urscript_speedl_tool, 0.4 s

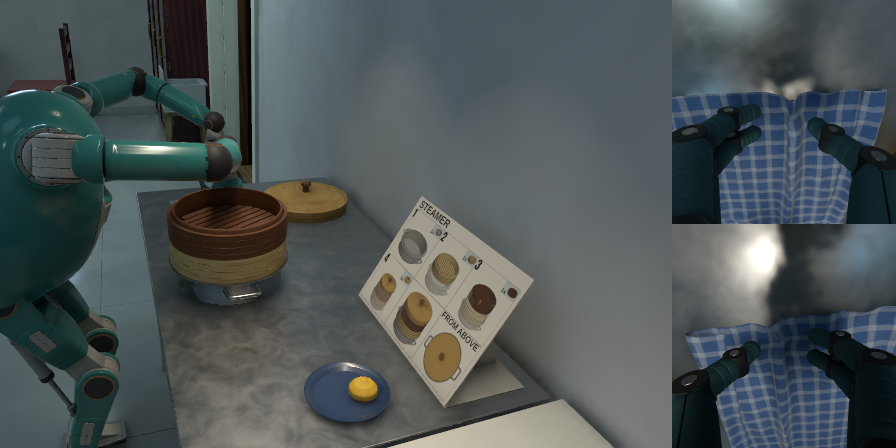R -290 723 1546, 0 100 0, -96 0 -28, 44, tips 0 -31 145, 12 30 146, -12 30 146. L -380 723 1815, 0 100 1, 96 0 30, 44, tips 0 31 145, 12 -30 146, -12 -29 146. Base. Camera 764, 2 42 91, 100 -6 0

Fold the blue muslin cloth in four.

speedl(in_tool([0.000, 0.001, -0.103, 0.00, 0.00, 0.00]), a=5) # right
rq_move(167) # right
set_thumb([0.000, 0.000, 0.000]) # right
set_index([0.000, 0.000, 0.000]) # right
set_middle([0.000, 0.000, 0.000]) # right
speedl(in_tool([0.001, 0.001, -0.103, 0.00, 0.00, 0.00]), a=5) # left
rq_move(166) # left
set_thumb([0.000, 0.000, 0.000]) # left
set_index([0.000, 0.000, 0.000]) # left
set_middle([0.000, 0.000, 0.000]) # left
set_base([0.000, 0.000, 0.000])
